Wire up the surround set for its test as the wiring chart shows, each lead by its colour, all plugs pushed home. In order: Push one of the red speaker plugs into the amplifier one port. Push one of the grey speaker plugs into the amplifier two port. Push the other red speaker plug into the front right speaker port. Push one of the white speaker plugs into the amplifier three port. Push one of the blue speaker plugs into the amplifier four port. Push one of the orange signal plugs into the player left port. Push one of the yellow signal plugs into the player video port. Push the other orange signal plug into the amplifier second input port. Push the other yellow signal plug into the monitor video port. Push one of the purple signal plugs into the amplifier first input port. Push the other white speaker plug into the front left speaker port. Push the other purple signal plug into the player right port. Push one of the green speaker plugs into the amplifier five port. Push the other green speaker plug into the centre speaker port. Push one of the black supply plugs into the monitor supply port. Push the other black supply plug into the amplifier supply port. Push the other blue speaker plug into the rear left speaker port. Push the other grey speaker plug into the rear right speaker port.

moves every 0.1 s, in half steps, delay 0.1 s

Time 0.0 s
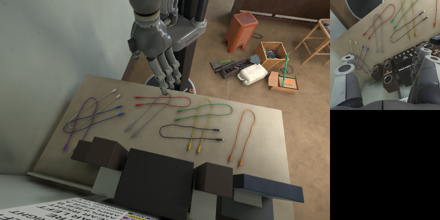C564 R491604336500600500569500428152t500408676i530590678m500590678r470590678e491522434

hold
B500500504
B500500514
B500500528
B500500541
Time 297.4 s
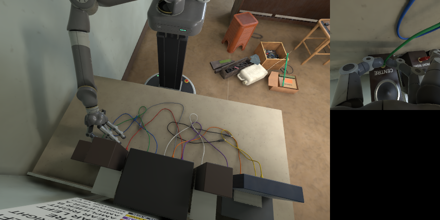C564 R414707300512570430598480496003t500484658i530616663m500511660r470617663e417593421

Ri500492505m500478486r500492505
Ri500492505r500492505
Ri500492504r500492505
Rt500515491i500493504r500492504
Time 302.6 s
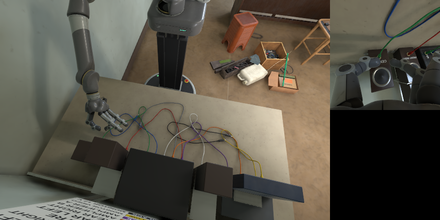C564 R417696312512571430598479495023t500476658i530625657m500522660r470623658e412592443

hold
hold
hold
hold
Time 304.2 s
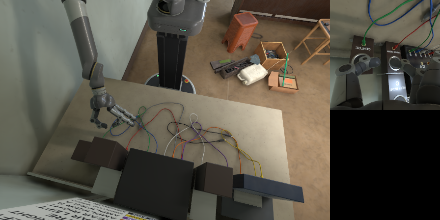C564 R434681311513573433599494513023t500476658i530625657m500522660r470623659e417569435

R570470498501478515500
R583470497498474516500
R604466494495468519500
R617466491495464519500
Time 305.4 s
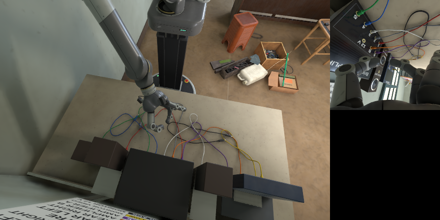C564 R504666307537575445560526576023t500476658i530625657m500522660r470623659e438548407

R567506493502478499500e603454438
R569510494504478499500e593472444
R567514495508478500500e595480446
R569514496508478500500e590492449
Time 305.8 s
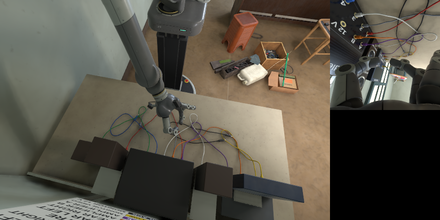C564 R519668306546576455546523586023t500476658i530625657m500522660r470623659e460538392

R578520494511476498500e588504449
R584526491513472499500
R593534491515470499500
R603542490518468500500
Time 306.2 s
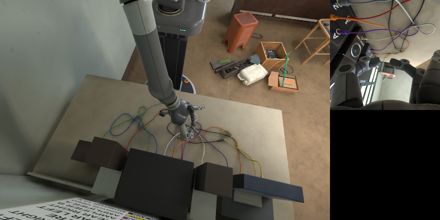C564 R537672305555578471529516595023t500476658i530625657m500522660r470623659e480539381

R608548489520468501500
R599554489520470501500
R589558490518472502500
R574558493516476502500e558588462
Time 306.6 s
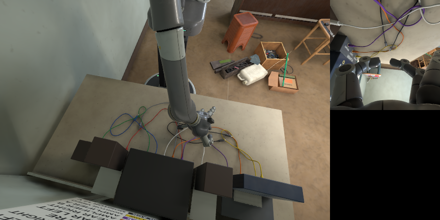C564 R559683303559581497505501600023t500476658i530625657m500522660r470623659e501552368

R561556496512482503500
R545550494510486502500
R536540496506490501500
R521526497504494501500
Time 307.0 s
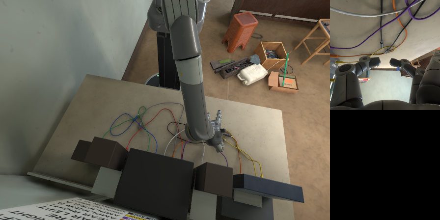C564 R573695302556581515489490599023t500476658i530625657m500522660r470623659e513571361

R511512498
R504504499
hold
hold
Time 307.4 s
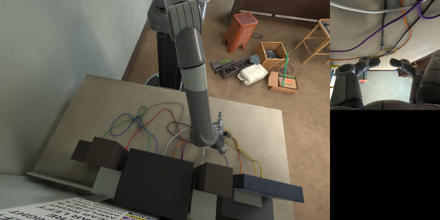C564 R576699302555581518486488598023t500476658i530625657m500522660r470623659e516577360

hold
R502508500
R504520501
R508538500500502500500
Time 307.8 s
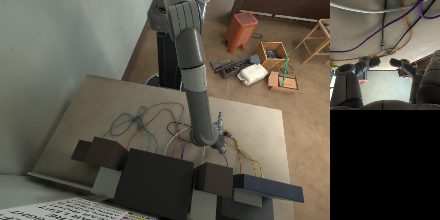C564 R577700302555581518486488598023t500476658i530625657m500522660r470623659e516577359

R510550500
R508550502500502500500
R504540501
R502524500
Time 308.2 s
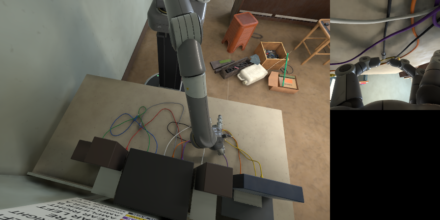C564 R579710302556581518487487598023t500476658i530625657m500522660r470623659e518586359

R500512500
R500506500
hold
hold
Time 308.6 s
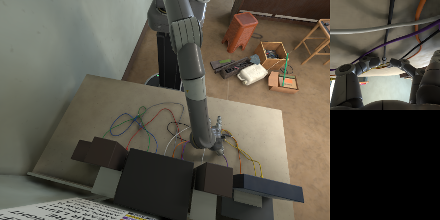C564 R579713302556581517487488598023t500476658i530625657m500522660r470623659e519589358

hold
R500504500t500505500m500495500r500502498
R500508500
Rm500495500
Rt500503500m500495500
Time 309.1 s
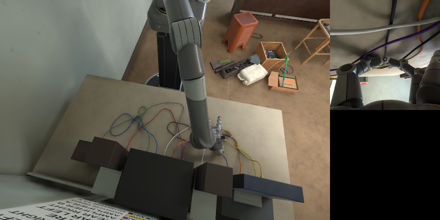C564 R579714301556581517488488599015t500480658i530625657m500518660r470622659e519590358

R499506504t500503500m500495500
Rm500495500
Rt500503501m500495500
Rt500503501m500495500
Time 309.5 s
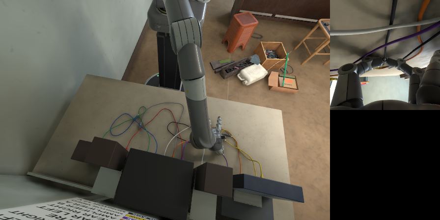C564 R579714301556581517488488599007t500482657i530625657m500513660r470622660e519590358

Rt500504501m500499500
Rt500502499m500494497r500502498
Rt500503498i500497502m500492496r500500499
R499506504t500504497i500496504m500491495r500499501
Ri500495504m500491495r500498501
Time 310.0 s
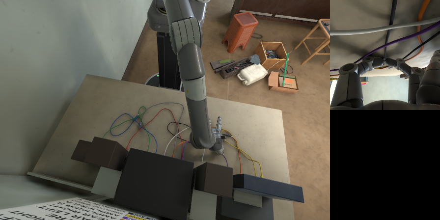C564 R579714301556581517488488599005t500484658i530624658m500512661r470621661e519589358

R498504501501500504500i500493506m500490495r500499500
R494502501500500508500t500506497m500489494r500499501
R489498502499498514500i500494504r500494504
R485492501497496522500t500507497i500497502m500488493r500493505
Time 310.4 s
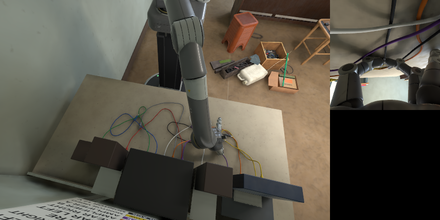C564 R578714301553583517488488599005t500483658i530618663m500511661r470618662e521589359

R484486498498496526500t500507496i500497502m500487493r500496503
R484480498496496526500t500508496i500495504m500486492r500495503e541468510
R486470499498498518500e522464509
R490456498499500506500t500509495m500485491
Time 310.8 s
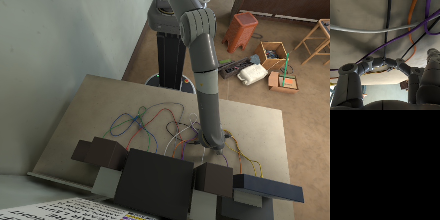C564 R575711301538591516487488598004t500483658i530614666m500511661r470612667e528582361

R494446499501500496500t500510495i500498501m500484491r500494503
R498446501502502490500t500507496i500498501m500488493r500492505
R500458500502502490500t500508496i500497502m500487493r500492505
R500474500501500494500t500507496i500494504m500488493r500492504
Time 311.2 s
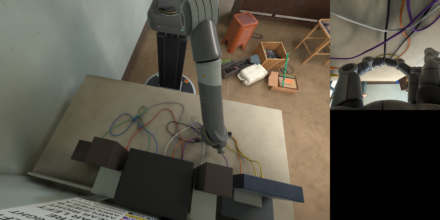C564 R573701301539591516488488599004t500483658i530609669m500511661r470605671e527573362

R502488500r500494503
Ri500497502r500495502
hold
hold
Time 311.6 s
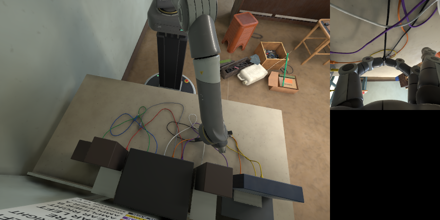C564 R574697301541590516488488599004t500483658i530604673m500510661r470596676e525571362

R500496500500504498500
R502490499500510498500
R506480493500520498500
R509474490502532499500
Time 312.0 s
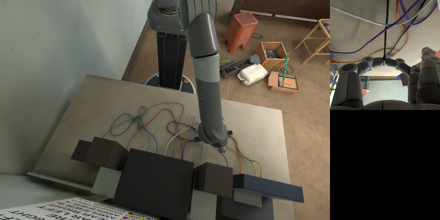C564 R574696300543589514493488599004t500483658i530604673m500510661r470595676e525569362

R511468488503544497500t500508495m500487492
R513466487501552494500t500510495m500485491e492450517
R516468485501556496500t500511493m500483489e496452518
R516474485501556496500t500512493m500481488e504456519
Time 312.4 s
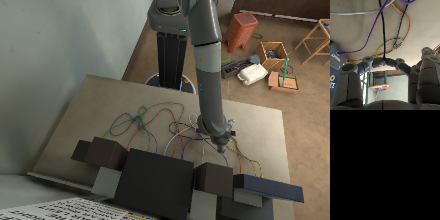C564 R577689297548588499528486595004t500483659i530604673m500511661r470595676e524560365

R518478484499556494500t500513492m500479486
R518480484499556494500t500515490m500477484
R518482486499556496500
R518486486499556496500
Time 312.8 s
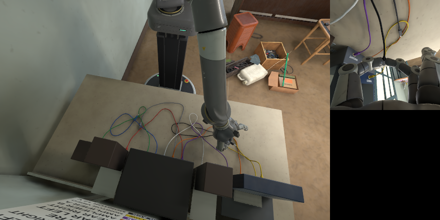C564 R581684293547586479565483574004t500483659i530604673m500510661r470595676e525552369

R520488486497556495500
R520490486497556497500
R518492484497556497500
R522496485497556497500
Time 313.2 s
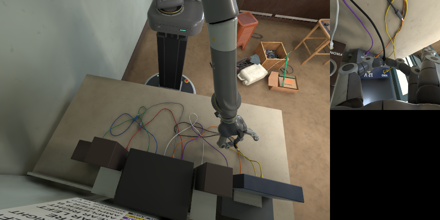C564 R584681289536584459590481540004t500483659i530604673m500510661r470595676e531547373

R522502485497556497500
R523504483494556499500
R520508478494552499500
R517512473494544499500
